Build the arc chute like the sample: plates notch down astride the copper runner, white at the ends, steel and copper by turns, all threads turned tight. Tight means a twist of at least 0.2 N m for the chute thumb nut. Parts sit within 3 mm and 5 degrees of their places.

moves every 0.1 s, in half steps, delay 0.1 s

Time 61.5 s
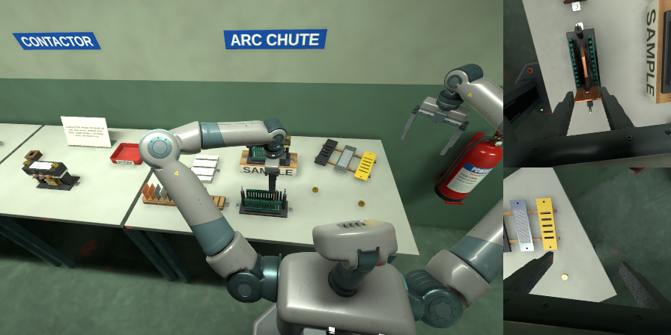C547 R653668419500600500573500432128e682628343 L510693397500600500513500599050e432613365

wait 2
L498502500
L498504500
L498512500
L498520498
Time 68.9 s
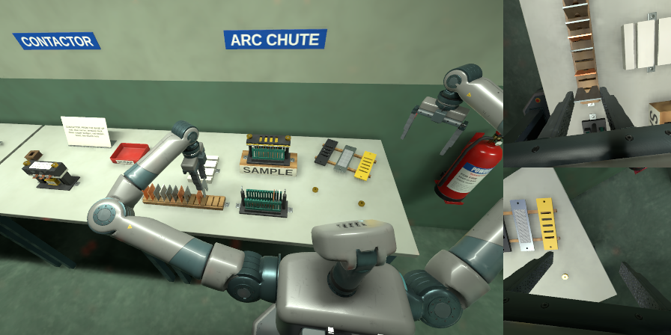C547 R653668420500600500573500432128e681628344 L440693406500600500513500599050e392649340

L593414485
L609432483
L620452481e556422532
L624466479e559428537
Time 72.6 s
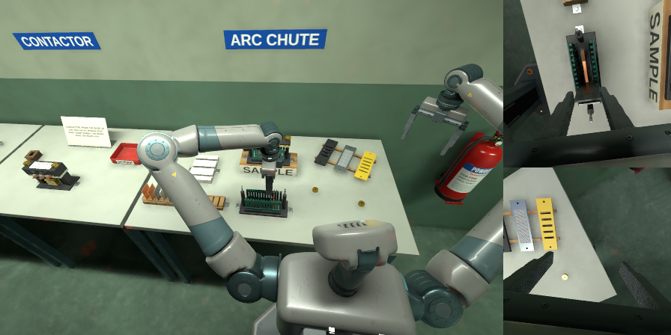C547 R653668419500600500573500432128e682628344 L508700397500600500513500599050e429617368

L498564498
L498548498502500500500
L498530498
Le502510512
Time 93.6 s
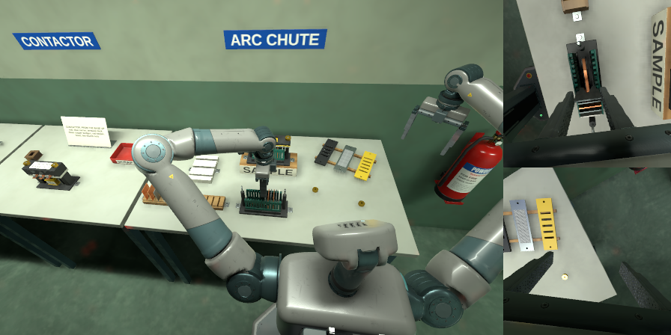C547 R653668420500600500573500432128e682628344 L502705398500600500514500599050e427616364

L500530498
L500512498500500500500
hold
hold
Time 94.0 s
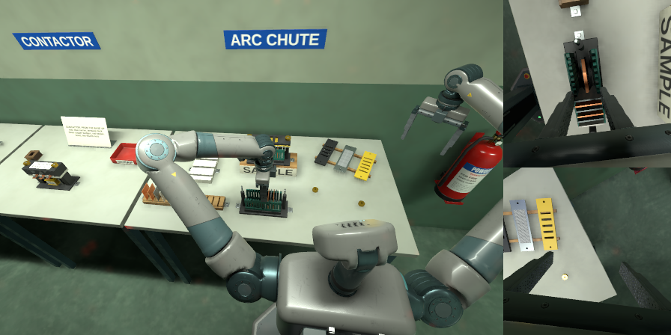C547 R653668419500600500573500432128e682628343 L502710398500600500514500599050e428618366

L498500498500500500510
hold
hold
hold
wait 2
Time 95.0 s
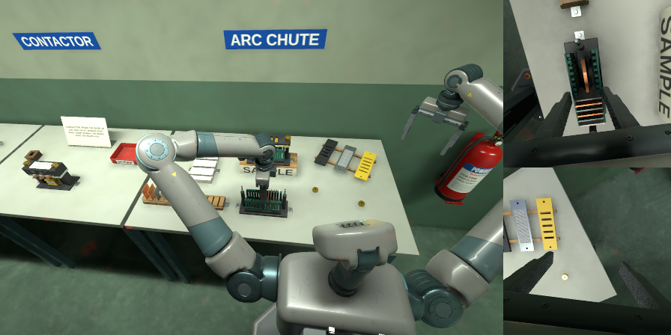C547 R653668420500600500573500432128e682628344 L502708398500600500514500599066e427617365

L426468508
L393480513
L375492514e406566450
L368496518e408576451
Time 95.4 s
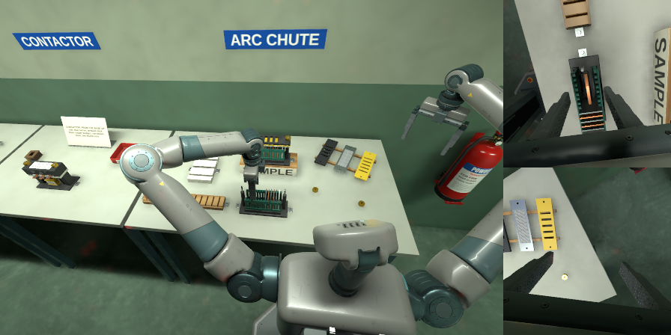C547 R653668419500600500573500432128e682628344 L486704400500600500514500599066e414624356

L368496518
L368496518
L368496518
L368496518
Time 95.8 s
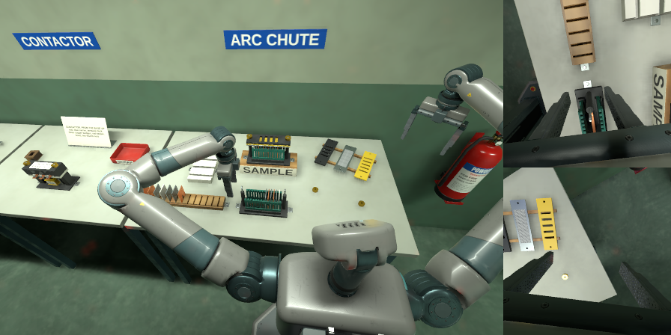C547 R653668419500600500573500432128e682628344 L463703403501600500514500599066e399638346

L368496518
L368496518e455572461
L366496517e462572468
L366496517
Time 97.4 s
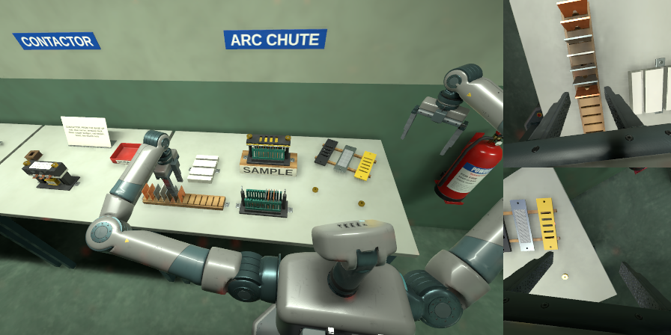C547 R653668420500600500573500432128e682628344 L408709411500600500514500599066e385666332

hold
L503496496
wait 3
L502512498
L502524498
L503532496
L501528496
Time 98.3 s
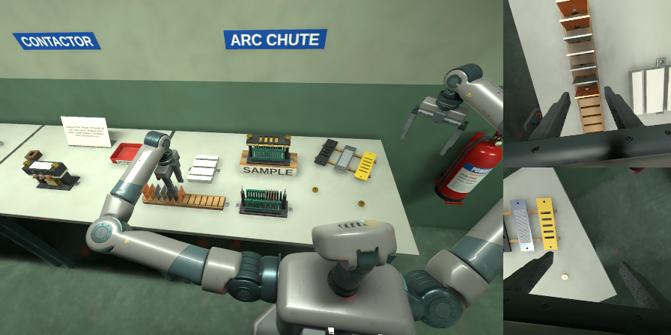C547 R653668419500600500573500432128e682628344 L408712411500600500514500599066e385668332

hold
hold
L502500498
L502498498500500498477
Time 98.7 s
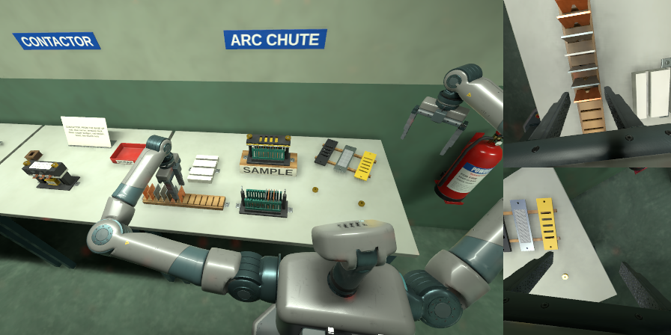C547 R653668419500600500573500432128e682628344 L408715411500600500514500599066e384670332

hold
hold
hold
hold
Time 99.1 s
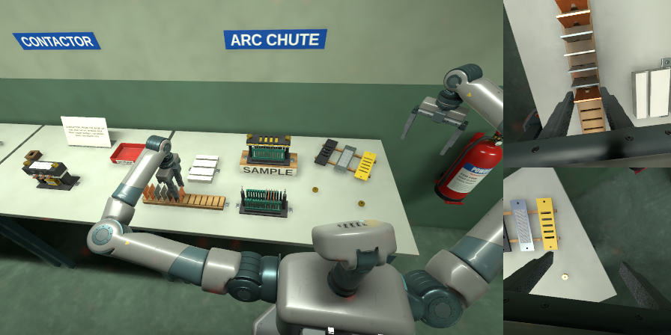C547 R653668420500600500573500432128e682628344 L408715411501600500514500599050e384670332

L501488496
L501478496500500502490
L502468498
L502462498
L505452497
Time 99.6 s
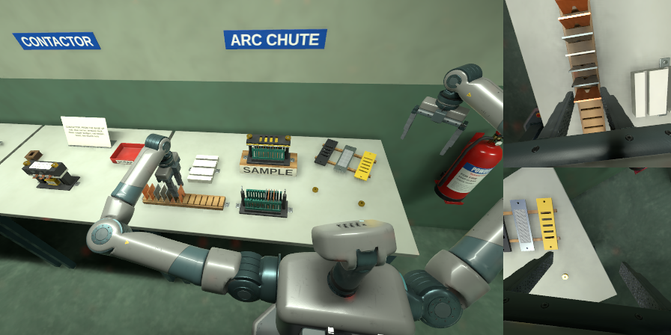C547 R653668419500600500573500432128e682628344 L408712411500600500514500599050e385667332

L509436495
L527416494e514450514
L550404491e520428513
L581412487e529404508
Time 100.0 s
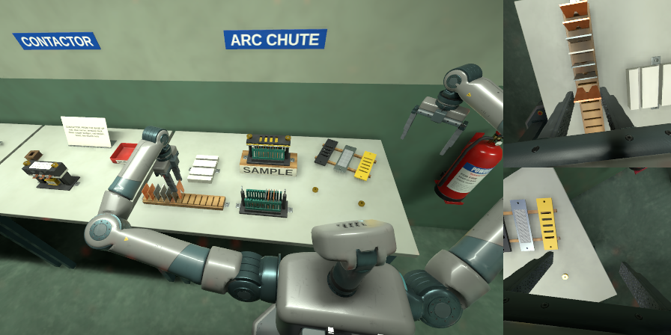C547 R653668419500600500573500432128e682628344 L410701410500600500514500599050e387659334

L604428482e534394501
L620448479e538404505
L626460478
L628466478
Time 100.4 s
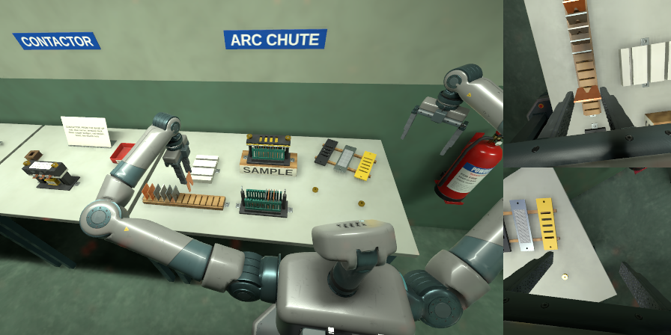C547 R653668419500600500573500432128e681628344 L429689408499600500514500599050e393642335

L628466480
L630466480
L630466478
L630466478
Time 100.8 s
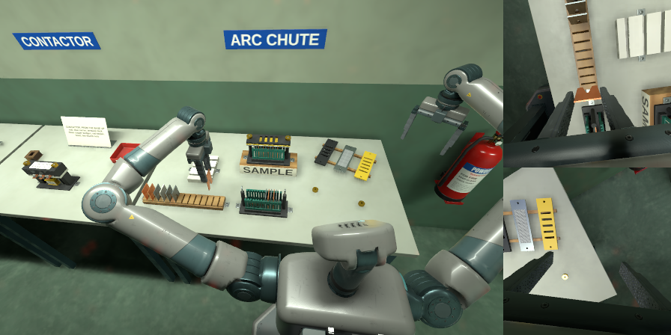C547 R653668420500600500573500432128e681628344 L451683405499600500514500599050e402627338

L630468478e564432533
L630468480e565440540
L630470480e571440538
L630478480e578440537
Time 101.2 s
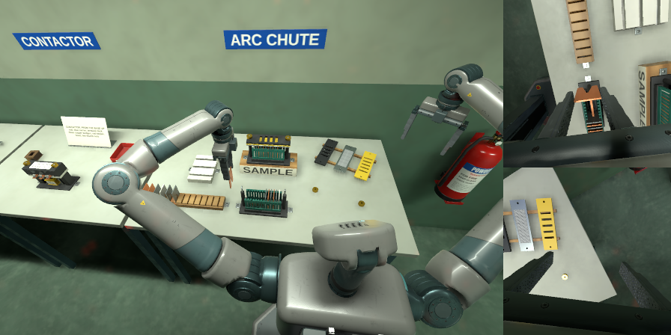C547 R653668419500600500573500432128e681628344 L474677402499600500513500599050e414615344

L628492480e574456545
L610526481e555484556
L583562486
L548580493
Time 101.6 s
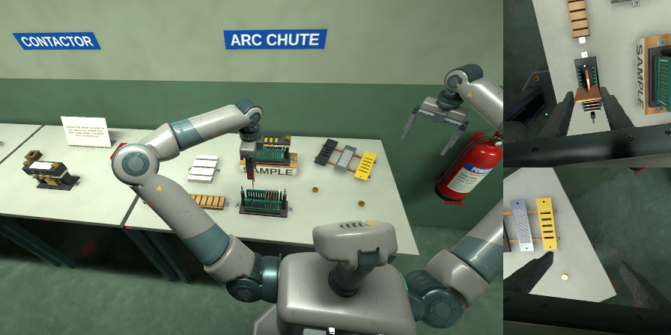C547 R654668419500600500573500432128e681628344 L495678399499600500513500599050e426609352

L521580495
L507560497
L501542496
L500520498
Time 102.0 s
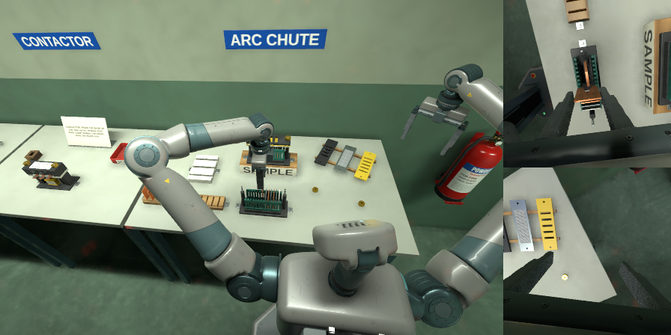C547 R653668420500600500573500432128e682628344 L500691398500600500514500599050e426612357

hold
hold
hold
hold
hold
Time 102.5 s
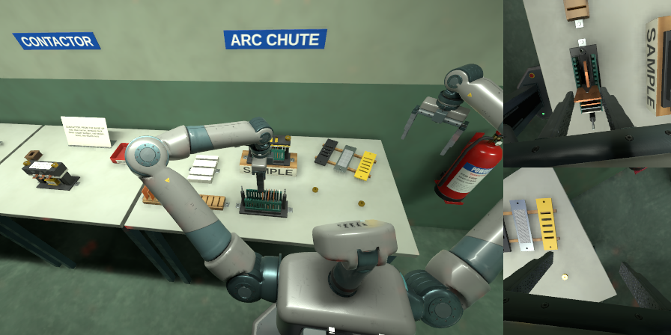C547 R653668419500600500573500432128e682628344 L500693398500600500514500599050e426612357

L498498498
L496500499
hold
hold
L500498498
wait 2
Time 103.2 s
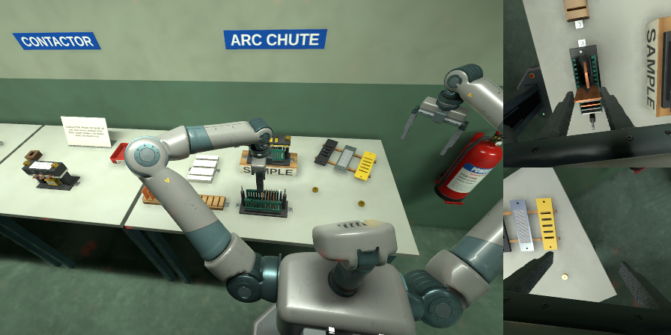C547 R653668419500600500573500432128e682628344 L499693398500600500514500599050e426612357

L500500498
L500502498
L500510498
L500516498
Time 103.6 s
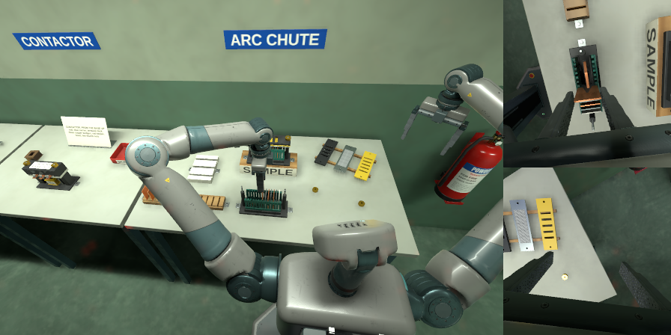C547 R653668419500600500573500432128e682628344 L500694398500600500514500599050e426612358

L500514498
hold
hold
hold
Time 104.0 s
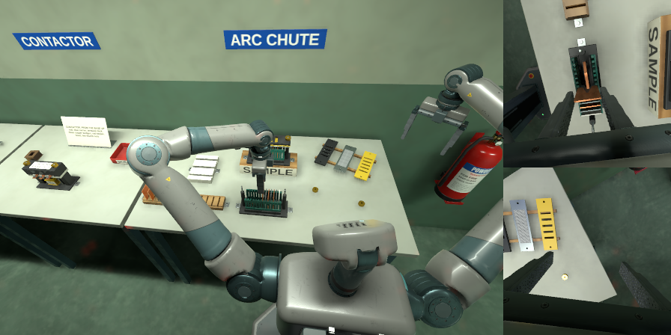C547 R653668420500600500573500432128e682628344 L500696398500600500514500599050e426613358

L498524498
L498550498
L498568498
L498566498
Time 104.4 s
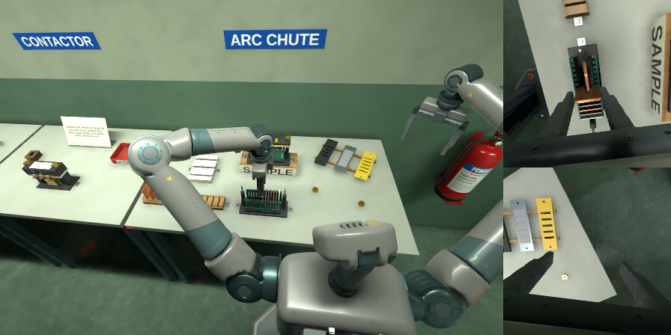C547 R653668419500600500573500432128e682628344 L500703398500600500514500599050e426614361

L498548498
L499530496
L500512498
hold
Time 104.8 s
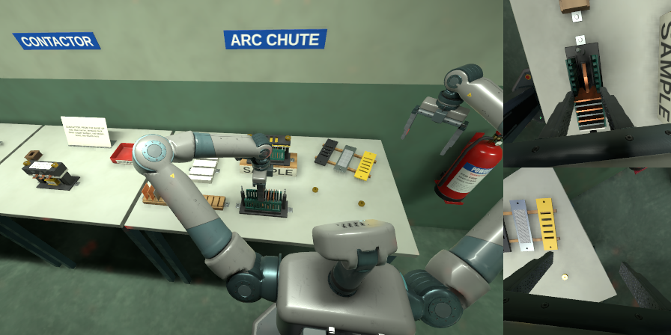C547 R653668419500600500573500432128e682628344 L500710398500600500514500599050e427616363

hold
hold
L498498498500500500510
hold
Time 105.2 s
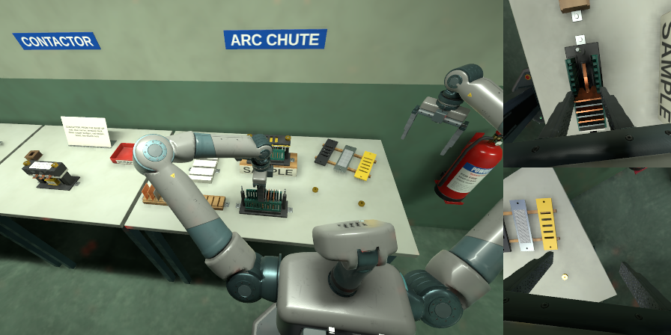C547 R653668419500600500573500432128e682628344 L500710398500600500514500599060e427616363

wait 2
L500496498
L500480498
L494464499502500500506
L461462505e463514477
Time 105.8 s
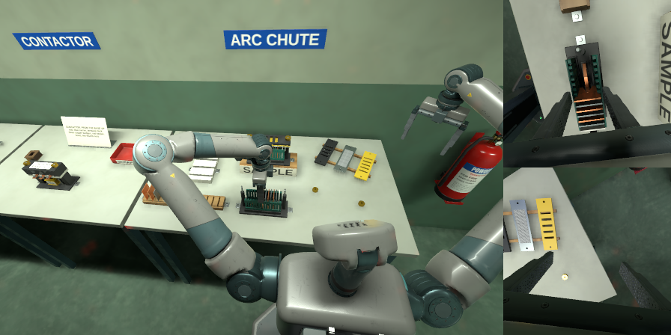C547 R653668420500600500573500432128e682628344 L500709398500600500514500599060e426615362

L422470509
L385484514
L368492516
L364496517
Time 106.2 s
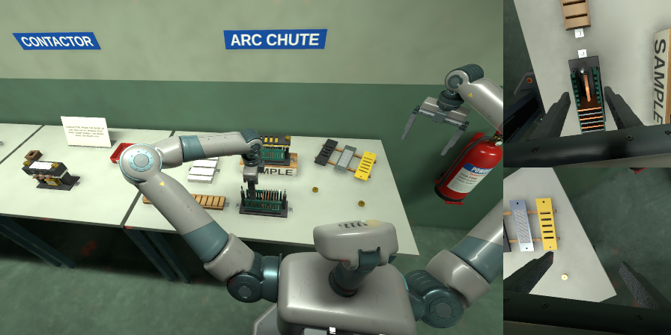C547 R653668419500600500573500432128e682628344 L486704400500600501514499599066e412624354

L364496517
L364496517500500502500
L364496517e434582454
L362498519
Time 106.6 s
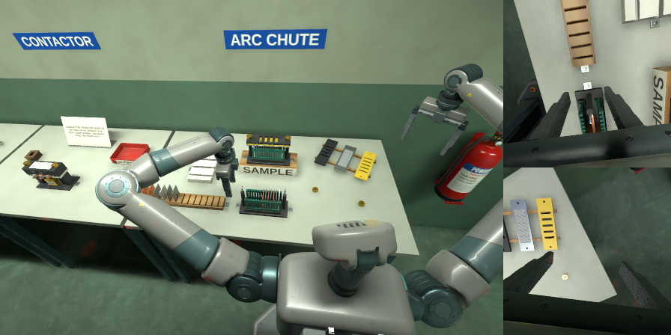C547 R653668419500600500573500432128e682628344 L462703403501600500514500599066e398638343

L362498517
L362496517
L364496517
L364496517
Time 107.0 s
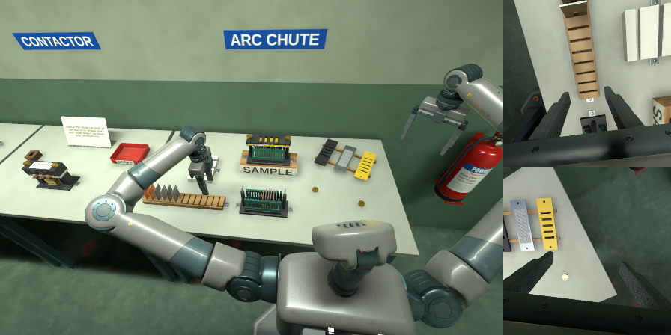C547 R653668419500600500573500432128e682628344 L437703407501600500514500599066e389652336

L364496517
L366496517
L372498516e489536492
L397512514
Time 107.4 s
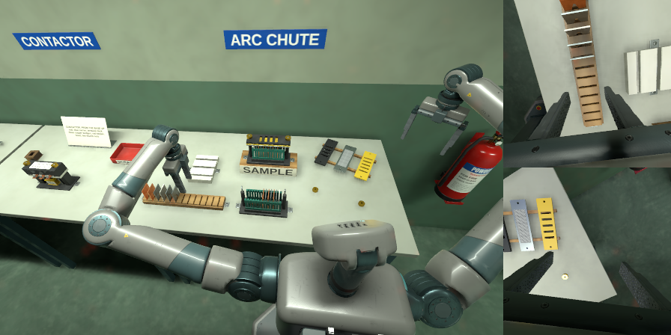C547 R653668419500600500573500432128e682628344 L414703410501600500514500599066e386661332

L424526509
L457534504
L482530501
L496518499
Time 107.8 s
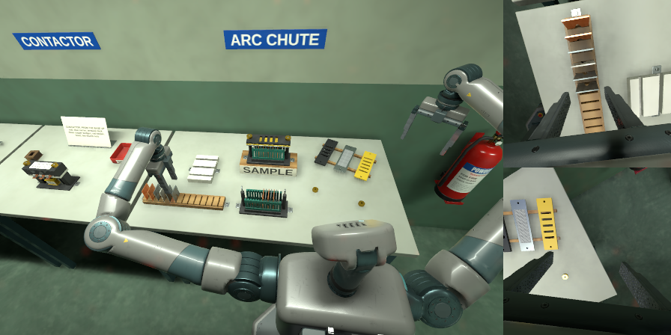C547 R653668420500600500573500432128e682628344 L401708411501600500514500599066e385666332

L502506498
hold
hold
hold
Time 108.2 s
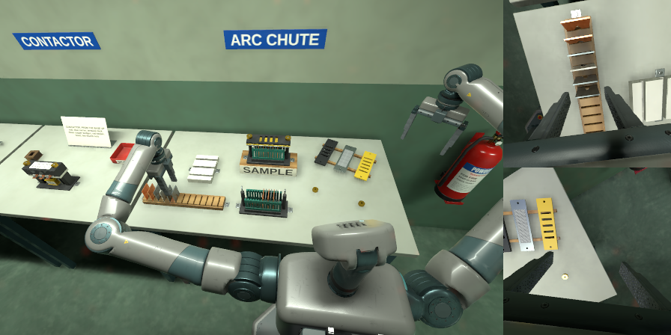C547 R653668419500600500573500432128e682628344 L401710412500600500514500599066e385667331

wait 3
L503496496
hold
hold
L502496498
hold
hold
L502512498
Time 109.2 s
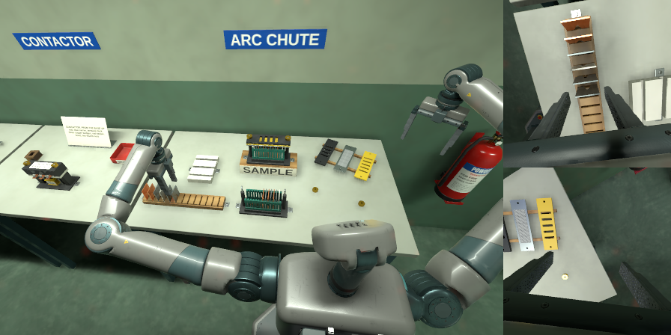C547 R653668420500600500573500432128e682628344 L401709412500600500514500599066e385667331

L503526496
L503532496
L501528496
L501516496
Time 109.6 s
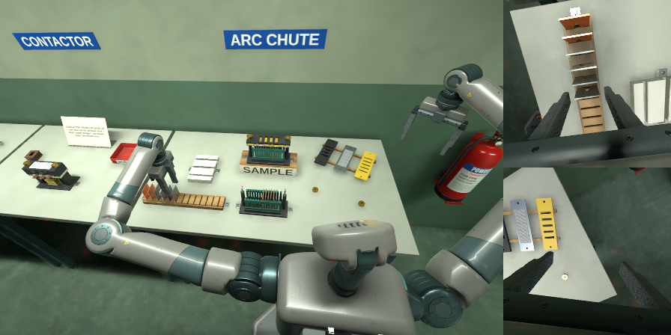C547 R653668420500600500573500432128e682628344 L401714412500600500514500599066e384670331

hold
hold
L502498498500498500477
hold
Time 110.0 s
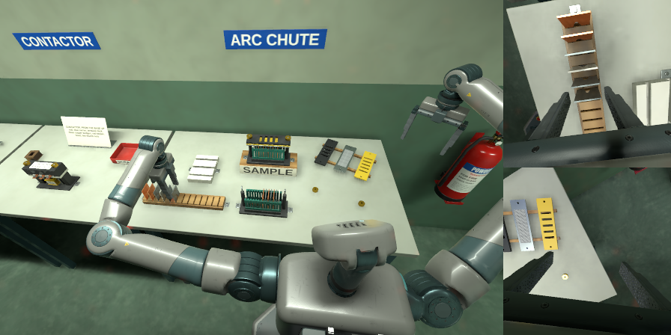C547 R653668419500600500573500432128e682628344 L401715411500600500514500599066e384670331

hold
hold
L500496498
L500488498
L500476498500500500490
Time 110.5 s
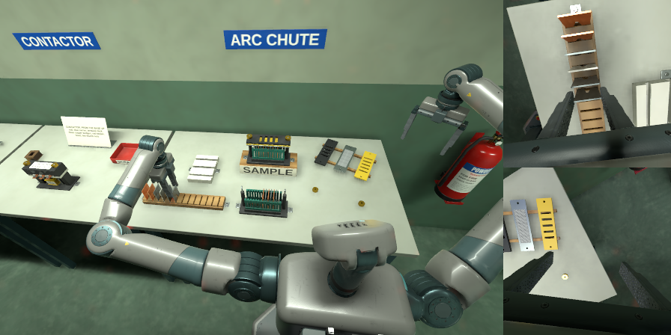C547 R653668420500600500573500432128e682628344 L401715412500600500513500599050e384670331

L503468496
L503462496
L505450497
L513434496
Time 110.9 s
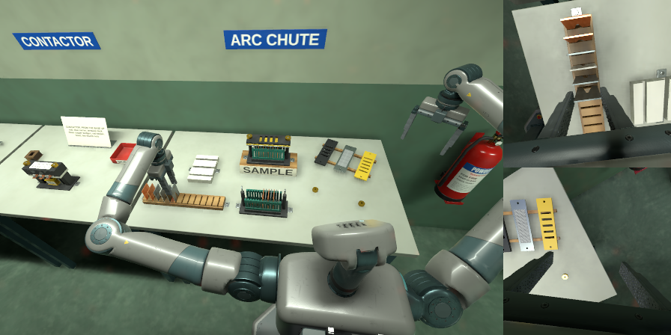C547 R653668419500600500573500432128e682628344 L401709411500600500513500599050e385666331

L539420493
L570416488
L599426484e523420505
L618444480
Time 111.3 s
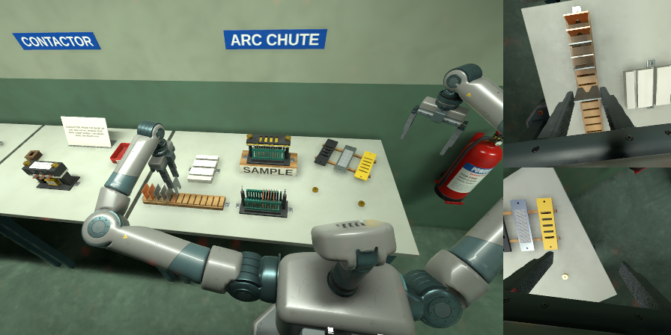C547 R653668419500600500573500432128e682628344 L411696410499600500513500599050e388655333

L626456478
L628462478
L630462478
L630462478
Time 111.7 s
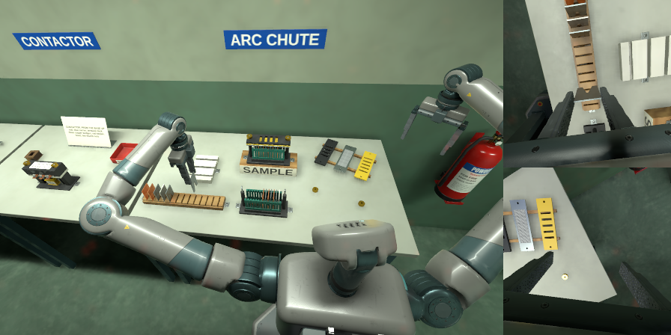C547 R653668420500600500573500432128e682628344 L433689407499600500513500599050e393641335

L632462478
L632464478
L632464478
L630462480
